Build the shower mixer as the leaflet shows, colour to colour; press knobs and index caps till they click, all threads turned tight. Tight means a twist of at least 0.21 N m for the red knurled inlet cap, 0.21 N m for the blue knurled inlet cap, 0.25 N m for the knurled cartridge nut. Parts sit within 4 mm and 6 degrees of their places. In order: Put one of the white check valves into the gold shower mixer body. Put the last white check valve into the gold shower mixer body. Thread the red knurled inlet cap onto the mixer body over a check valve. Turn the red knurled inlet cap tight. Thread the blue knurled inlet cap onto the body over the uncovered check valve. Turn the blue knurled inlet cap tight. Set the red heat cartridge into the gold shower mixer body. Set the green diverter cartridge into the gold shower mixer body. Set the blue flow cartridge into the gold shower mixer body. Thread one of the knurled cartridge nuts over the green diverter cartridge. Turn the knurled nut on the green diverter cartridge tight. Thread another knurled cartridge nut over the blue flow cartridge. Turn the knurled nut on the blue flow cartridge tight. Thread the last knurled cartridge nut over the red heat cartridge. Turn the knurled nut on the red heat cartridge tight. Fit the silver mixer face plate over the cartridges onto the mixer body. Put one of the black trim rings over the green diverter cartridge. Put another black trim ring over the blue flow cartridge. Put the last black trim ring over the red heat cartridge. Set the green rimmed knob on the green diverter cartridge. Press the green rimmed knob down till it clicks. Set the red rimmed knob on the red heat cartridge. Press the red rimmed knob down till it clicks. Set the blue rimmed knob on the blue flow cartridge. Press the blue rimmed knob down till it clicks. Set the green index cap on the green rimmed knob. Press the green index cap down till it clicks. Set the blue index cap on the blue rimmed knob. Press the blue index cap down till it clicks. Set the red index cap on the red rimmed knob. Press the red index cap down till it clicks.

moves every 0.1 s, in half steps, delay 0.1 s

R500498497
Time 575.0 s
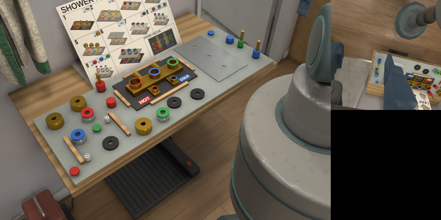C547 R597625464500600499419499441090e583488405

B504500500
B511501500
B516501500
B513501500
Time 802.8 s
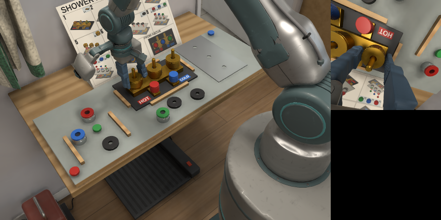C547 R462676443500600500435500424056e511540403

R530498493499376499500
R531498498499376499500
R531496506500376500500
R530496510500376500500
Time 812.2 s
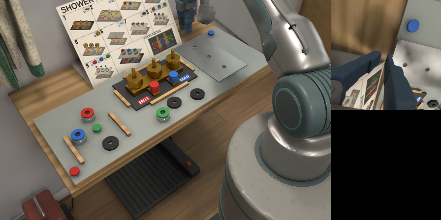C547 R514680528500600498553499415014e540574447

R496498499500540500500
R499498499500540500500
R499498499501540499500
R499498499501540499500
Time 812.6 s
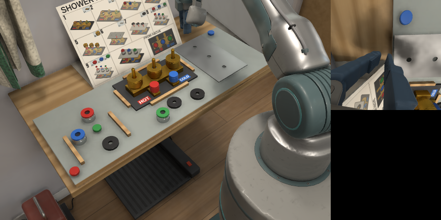C547 R513681528500600498528498404014e539575447

R497498497500538500500
R499498499501538501500
R500500500501538501500
R500498497500540500500
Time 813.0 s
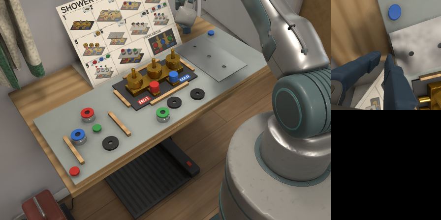C547 R513681528500600499504499400014e539575447

R500498497500540500500
R500498497500540500500
R501498499500538500500
R501498499500538500500
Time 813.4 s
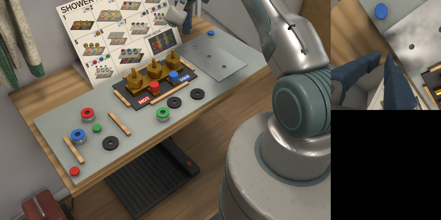C547 R513681529500600499472499404014e539575448

R503498497500538500500
R503500494500540500500
R503500494501540501500
R503498497501538501500
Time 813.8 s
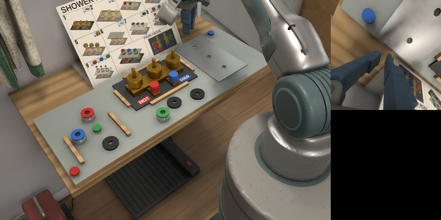C547 R513682529500600498450499414014e540575448

R503498497501538499500
R503500497501538499500
R501512496500528500500
R501520496500518500500
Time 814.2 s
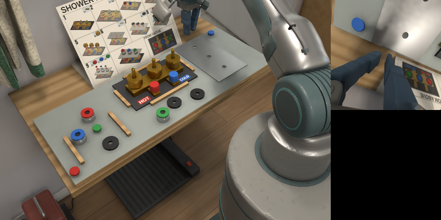C547 R514683529500600499426500433014e540575448

R506524492500508500500
R507516487
R512506480
R516500476
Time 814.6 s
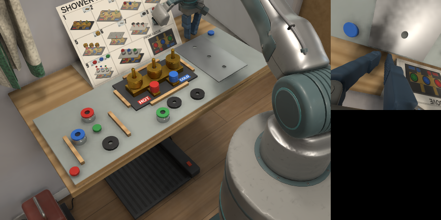C547 R515687528500600499422499437014e540576448

R523498469
R526498464
R528496462
R528498462
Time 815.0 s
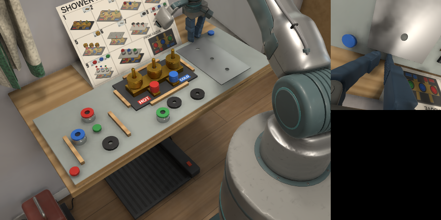C547 R519687523500600500422499437014e542570446

R528498462
R528498462
R528496462
R526496464
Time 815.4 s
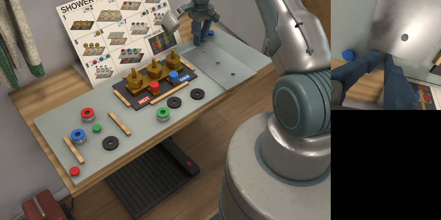C547 R524687516500600500422500437014e545563444

R525496465
R522496471
R513498479
R507498487
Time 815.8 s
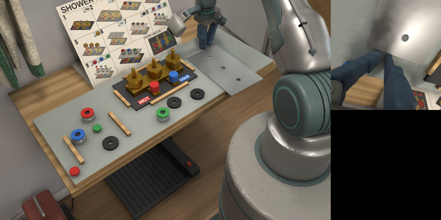C547 R530687509500600500422499437014e547558441

hold
R503496494
hold
hold
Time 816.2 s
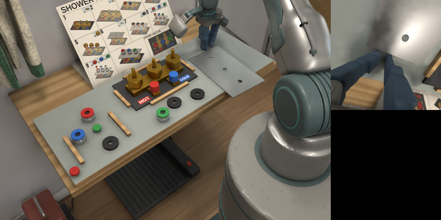C547 R530687508500600499422499437014e547557441

hold
R499484499
R499466499
R503434494500502506500
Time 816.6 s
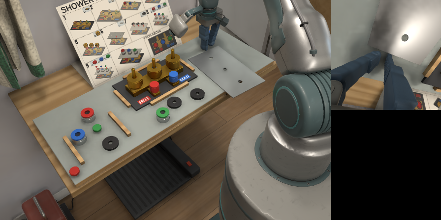C547 R530685508500600499422499437014e548555440

R509410483497506514500
R523398466488510534500
R532404447476514550504
R539424437472518566500
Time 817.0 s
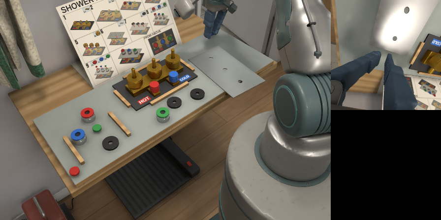C547 R533669504484599494421484441014e554546435

R539442434473520573500
R538460436479524576500
R536468440484528576500
R536476445490534576500
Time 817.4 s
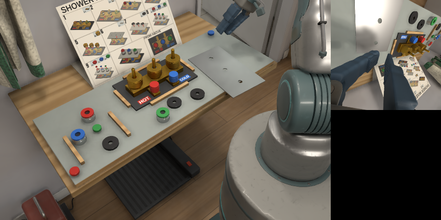C547 R542657490432572486436433462018e578542432

R536482451493538573500
R536486454497544569500
R538488455502550565500
R542490454502558559500
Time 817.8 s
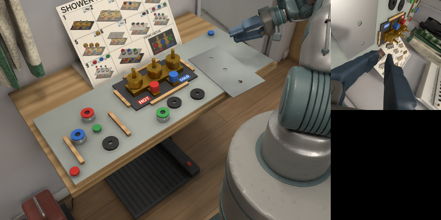C547 R549654482407536506463410477018e592547433

R546492456502562554500
R550494454501568544500
R553498451499572534500
R562504443495576524500
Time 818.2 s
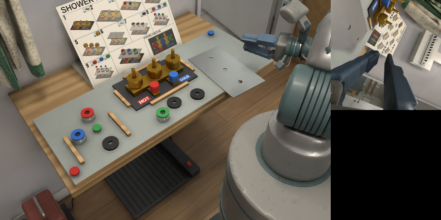C547 R560653473416501555490401487018e612557432

R568514438490574518500
R563522439484556515500
R549528447484534515500
R529522467488516511500
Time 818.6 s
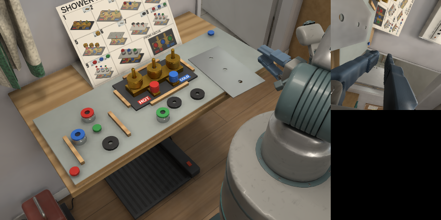C547 R572656462444500583497400498018e623564429

R512514483493506507500
R502504493
R499500496
hold
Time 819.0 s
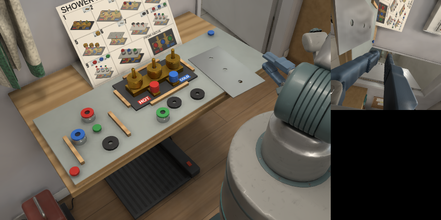C547 R575659459448501585502400503018e629569427

hold
R500514492
R503534483501502499500
R509564472503502500500
R510588468504504499497
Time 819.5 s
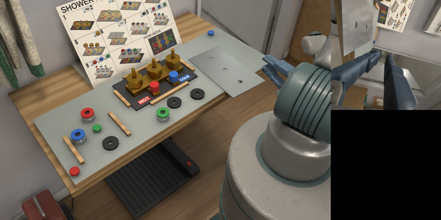C547 R575662458448501585502400502018e631574428

R506600475
R497594491
R486562517
R475530535
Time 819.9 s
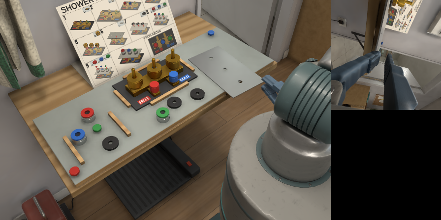C547 R576683454450499586501400500015e638601430

R471508545
R475502541
R484500529
R490502515
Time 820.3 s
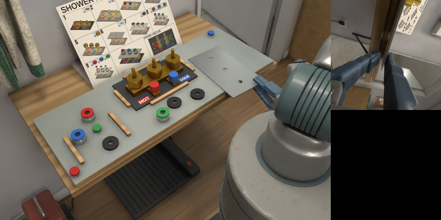C547 R571686462449500586501400500015e628601438

R494502506
hold
R499498499
R499498499500500500485
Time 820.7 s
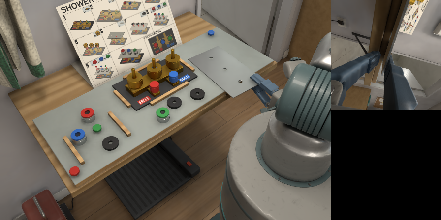C547 R570686464450500586501400500015e625601440

hold
hold
R500498497
hold
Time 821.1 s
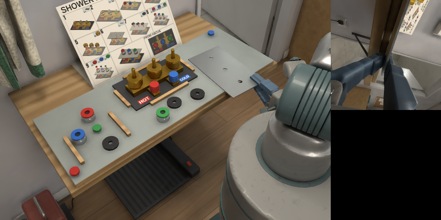C547 R570686464450500586501400500004e624601441

hold
R500482497
R499464499
R496430501501494501500
R489406503503488503500
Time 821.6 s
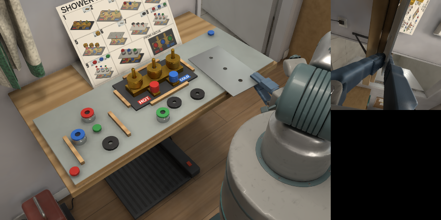C547 R570684464450502586499400502003e624597440

R476392509503476503500
R461396518504466504500
R447414526504456504500
R439434529501452504500
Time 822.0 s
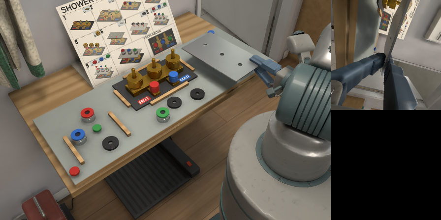C547 R565665466436502577499400502003e619572436

R432452530501450504500
R426466530501448504500
R420478530503448503500
R416482531503448503500
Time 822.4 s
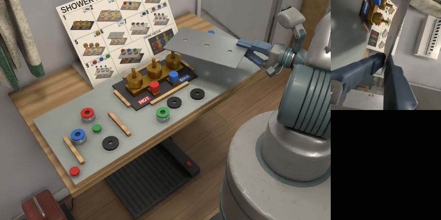C547 R551655473412501548500400502003e606560437

R410488528501450504500
R406492527499450504500
R402494525500450503500
R399494522500448503500
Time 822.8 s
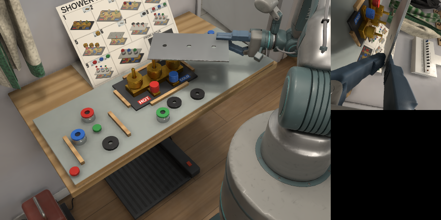C547 R531653479400501507499400501003e587564445

R395494518500448503500
R392494515500450503500
R391496511500452503500
R394498508499454504500
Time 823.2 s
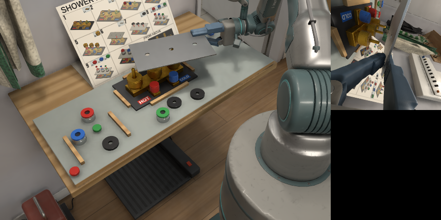C547 R512653483404501472499400500003e573572451

R407508504497462503500
R425516503497470503500
R458518499499484501500
R482516498
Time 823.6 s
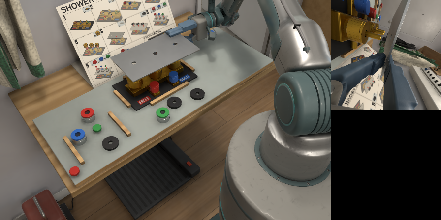C547 R493655484417501445499400500003e556586455

R499508499497502503500
hold
R501498499
hold
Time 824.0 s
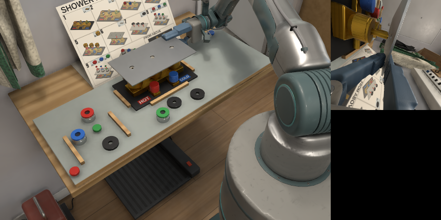C547 R491658485418500443500400500003e554591455

hold
R500494497496500501500
hold
R499496496497500503500
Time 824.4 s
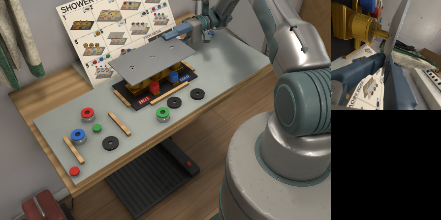C547 R491658485418500443499400501003e554591455

hold
hold
R500494497496500501500
hold
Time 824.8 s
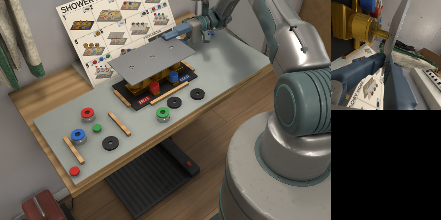C547 R491658484418500443500400501003e554591455

hold
R500496497
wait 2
R503498500
R504500501500502503500
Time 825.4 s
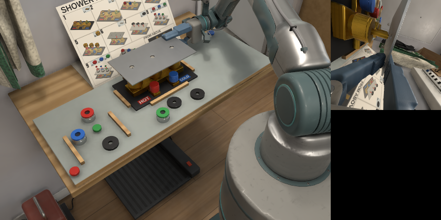C547 R491658485418499443500400501003e554591455

R504502501
R501504499
R500506497
R499508496
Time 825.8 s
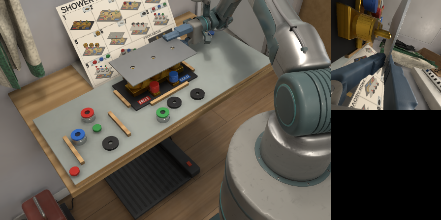C547 R491660485418499443501400500003e555592456

R499504496
R499500496
R500496497
R500496497
hold
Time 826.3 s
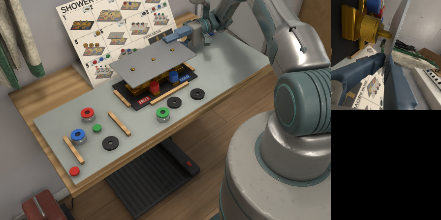C547 R491662485418499443501400500003e555594456

hold
R500504497
R500512497499500499500
R500520497
R499520496499500499500
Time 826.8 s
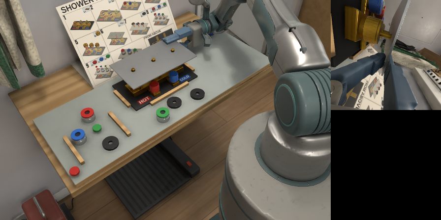C547 R491663485418500443500400500003e555595456

R499518496
R500508497
R500502497499500501500
hold
